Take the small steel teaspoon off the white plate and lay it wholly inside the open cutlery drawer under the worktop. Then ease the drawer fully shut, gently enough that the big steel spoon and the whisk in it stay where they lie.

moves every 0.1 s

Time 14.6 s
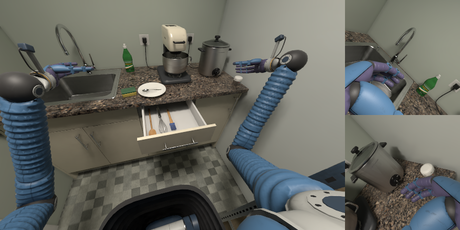C543 R591557417419527552558541570116t515473639i523611642m506611642r489611637e590643326 L398547378552516584585489449116t515527639i523389642m506389642r489388637e365644267

R499498499 L499498499
Li499500500m500502500
Li497500500m499521499r500512501
L500499498i495500500m498554482r499550491
Li493500500m500568458r500573464
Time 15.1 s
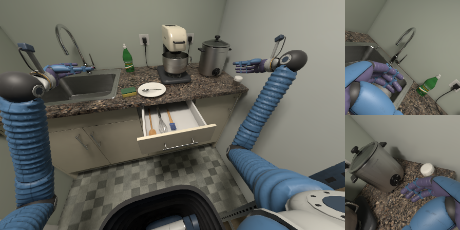C543 R591557417419527552558541570116t515473639i523611642m506611642r489611637e590643326 L398547378552516584585489449103t515527639i519389642m504429633r489422635e365644267

Lm502552443r502563437
Lr502531444
Lr501508474
Lm500501494r501501492
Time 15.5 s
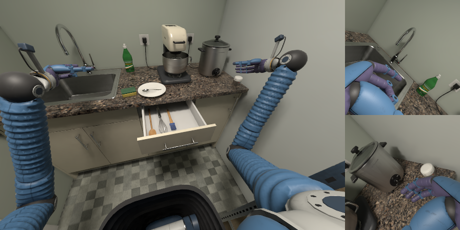C543 R591557417419527552558541570116t515473639i523611642m506611642r489611637e590643326 L398547378552516584585489449085t515527639i515389642m507466583r491470575e365644267

Lt500499500i500501500r501499496
L500499500t500496502i500504500
L502500501500501501500t500493502i500507500
L505502504499503502500t500490502i500510500
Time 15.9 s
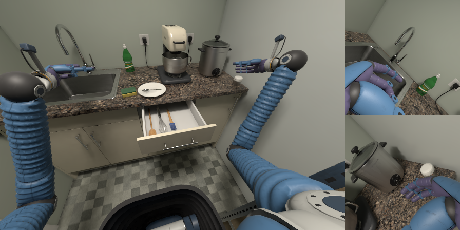C543 R591557417419527552558541570116t515473639i523611642m506611642r489611637e590643326 L399548379553517583585490448077t515523640i515395642m506466581r492468570e365644267

L508505507498504503500t500489501i500510500
L512507511497505504500t500491503i500511500
L516508515497507506500t500488501i500511500
L519510518497509507500t500488501i500511500
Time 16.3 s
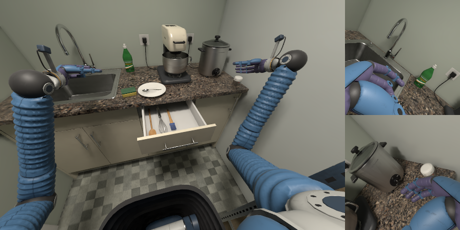C543 R591557417419527552558541570116t515473639i523611642m506611642r489611637e590643326 L405552385558524578581493441055t515508645i515409642m506466581r492468570e364642269

L520512519496510508500t500489499i500511500
L521512519495510508500t500495499i500511500
L522511520496510508500t500496498i500511500e495488511
L522512520496509507500t500495498i500511500e496489512
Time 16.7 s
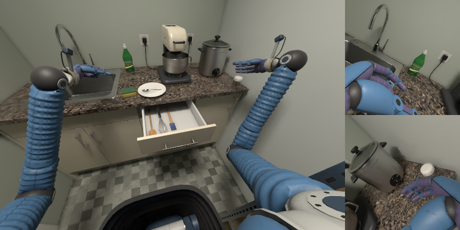C543 R591557417419527552558541570116t515473639i523611642m506611642r489611637e590643326 L415559393565536567572498431042t515501643i515422642m506466581r492468570e363638274

L521512520496509507500t500495500i500511500e499489514
L522513521496510508500t500493501i500511500
L522513521496510508500t500491501i500511500
L523515521495510508500t499489501i500511500
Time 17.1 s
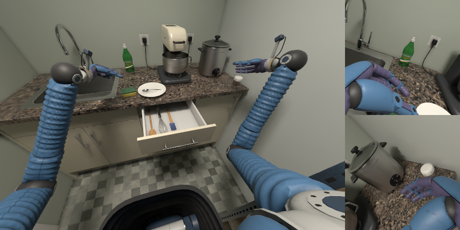C543 R591557417419527552558541570116t515473639i523611642m506611642r489611637e590643326 L425566402569548554561501421028t516493644i515436642m506465581r492468570e363633280

L524515522495510508500t499488501i500505500
L524516522496509508500t499488501i500504500
L524518522496509507500t499488500
L524518522496509507500t499499500i500502499m500501500
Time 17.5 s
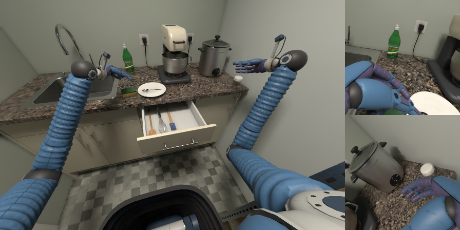C543 R591557417419527552558541570116t515473639i523611642m506611642r489611637e590643326 L436574411570559541549502413014t516481645i515441642m506464580r492468570e365628288

L524519522496509507500t499498500i500505498m500501497r500500498
L524519522497508507500t499498500i500501500m500501500r499500500
L525521521497508506500t499495500i500499501
L523520520497507506500t499495500r500500501
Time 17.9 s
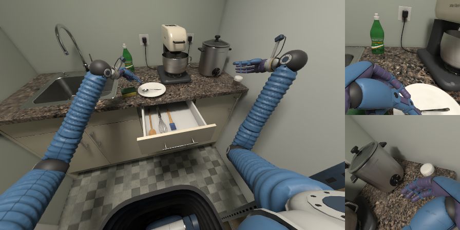C543 R591557417419527552558541570116t515473639i523611642m506611642r489611637e590643326 L446584420568568529538501408013t516481645i515442642m506464580r491468570e371625296

L521520519497506505500t499495500
L517517516498505504500e510493513
L514514512498504503500t499500500i500501500
L509509508499503503500t499497500i500505498m500501498r500500498
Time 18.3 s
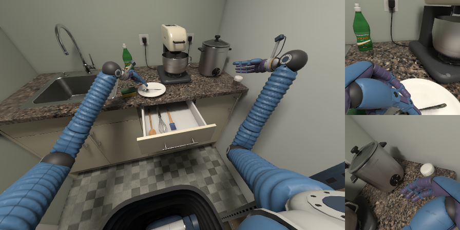C543 R591557417419527552558541570116t515473639i523611642m506611642r489611637e589643326 L454592426566572521531500405011t516479645i516442643m506464580r492468570e375622301

L506505504t498499500i499500500m500501500r500501500
L502501501t499500500i500501500
L500500500500500500500t499497500i500502499m501501499r500500499
Lm501501496r500499497
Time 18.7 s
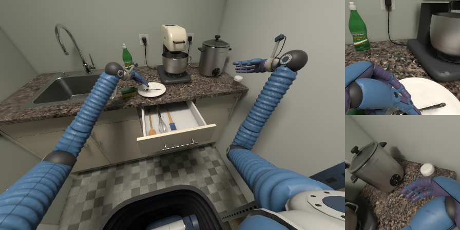C543 R590556417419527552558541570116t515473639i523611642m506611642r489611637e590643326 L455593427565573520530500405009t516479645i516444641m506464579r492469569e376622302

Li500503499m500500496r500500496
Lm500500496r500499497
Lm500500496r500499497
L499497498t499500499i500496501m500502503r500500504
L499496497t499499499m500501502r500501505
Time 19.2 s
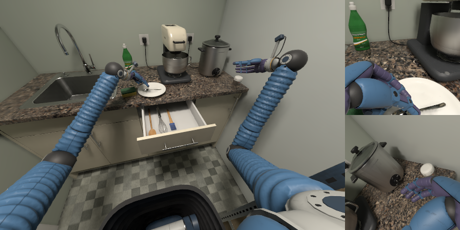C543 R591557417419527552558541570116t515473639i523611642m506611642r489611637e589643326 L455593427565573520530500405007t516476645i516445641m506464577r492468565e376622302

hold
Lm500501502
L499498499i499500500m500501502
hold
Lt498502499i499499500m500501502
L500500499t499505499i500496500
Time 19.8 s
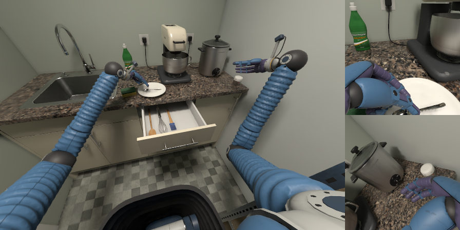C543 R590557417419527552558541570116t515473639i523611642m506611642r489611637e589643326 L454593427565573521530500405007t517475644i515442642m506464580r492469570e376622302

L501504499
L504510500
L506515502
L506515502500501500500
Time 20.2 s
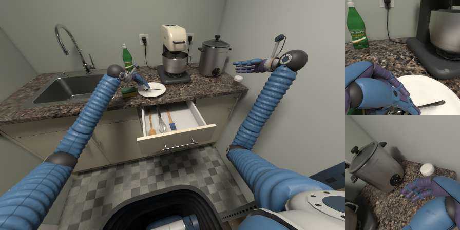C543 R591557417419527552558541570116t515473639i523611642m506611642r489611637e590643326 L456597428565573521530500405010t517476644i515438642m506465581r492469570e377624302

L505514501
L503510499
L501508499
L500505499
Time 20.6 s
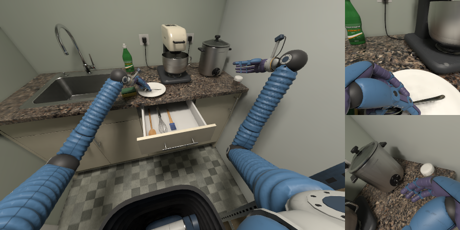C543 R590557417419527552558541570116t515473639i523611642m506611642r489611637e589643326 L458603428565573520529500404010t517476644i515438642m506465581r492469570e379626300

L499505499
L499502499
hold
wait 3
L500497499
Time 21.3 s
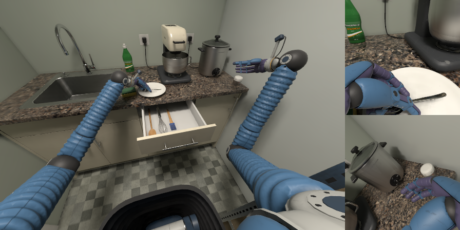C543 R590557417419527552558541570116t515473639i523611642m506611642r489611637e589643326 L458604428565573520529500404010t517476644i515438642m506465581r492469570e379627300

Lt499499499i500501501
Lt499495499i500504500
L499498498i500505500
Lt498495499i499506500m500501500
